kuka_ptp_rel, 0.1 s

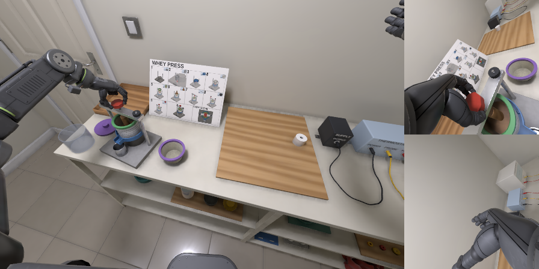R joints 1 124 24 128 -129 62 15, 518 -311 1444, 96 29 0, 28 -90 -33, 81, tips 13 -10 103, 18 89 104, 3 90 105, -11 90 102, -24 88 86. L joints 79 55 -71 62 106 -70 -48, 614 364 1105, 0 0 -100, -65 76 0, 39, tips 17 -15 104, 21 -66 105, 5 -68 105, -9 -36 47, -18 -35 43. Torso joints 826. Base. Camera 131 4 1493, 66 3 -75, 5 -100 0

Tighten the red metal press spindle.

R: PTP_REL {A1 0.11, A2 -0.06, A3 -0.04, A4 0.06, A5 0.02, A6 0.03, A7 -0.05}
L: PTP_REL {A1 0.69, A2 1.01, A3 0.10, A4 1.74, A5 -0.67, A6 -0.12, A7 2.18}
L: GRIP(42.8)
L: SET_index({index_x 0.0, index_y -1.0, index_z 0.0})
